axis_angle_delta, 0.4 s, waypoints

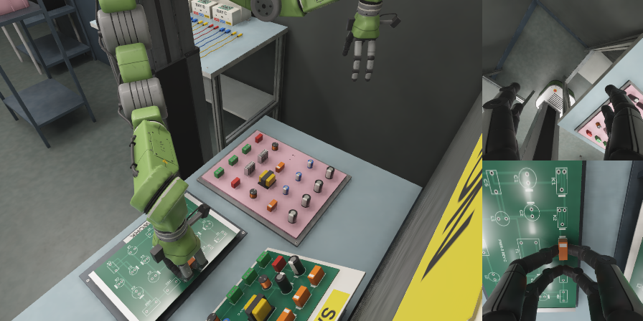R 501 -434 27, 0 0 -100, 100 6 0, 6, tips 18 -10 145, 18 12 145, -18 4 145, -18 -5 145. L 471 295 192, 0 0 -100, 64 -77 0, 126, tips 18 74 147, 18 -74 147, -18 -74 147, -18 74 147. Base. Camera 829 -576 682, -49 50 -71, 73 68 -3

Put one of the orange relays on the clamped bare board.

right position: 0.0 0.0 0.4; rotation: 0.01 1.00 0.03 0.3; gripper: 0.0; thumb: 0.0 3.1 -2.0; index: 0.0 -4.4 -3.2; middle: 0.0 -4.1 -3.4; ring: 0.0 4.0 -3.3
left position: 0.2 -0.1 0.0
base: 0.0 0.0 0.0
